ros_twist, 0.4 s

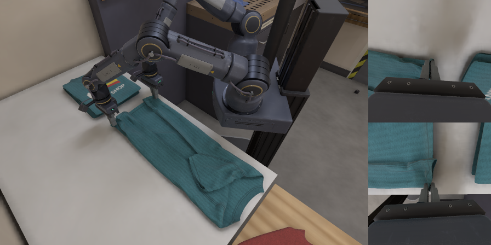R 462 41 42, -9 6 -99, 82 -57 -11, 5. L 605 244 41, -9 7 -99, 81 -57 -11, 3. Base. Camera 203 821 756, 9 -65 -75, -99 -15 0

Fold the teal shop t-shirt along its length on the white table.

right_twist: {linear: {x: 0.023, y: -0.007, z: 0.078}, angular: {x: 0.03, y: 0.06, z: 0.00}}
right_gripper: {position: 0.000}
left_twist: {linear: {x: 0.021, y: -0.002, z: 0.079}, angular: {x: 0.03, y: 0.06, z: 0.00}}
left_gripper: {position: 0.002}
cmd_vel: {linear: {x: 0.000, y: 0.000}, angular: {z: 0.000}}
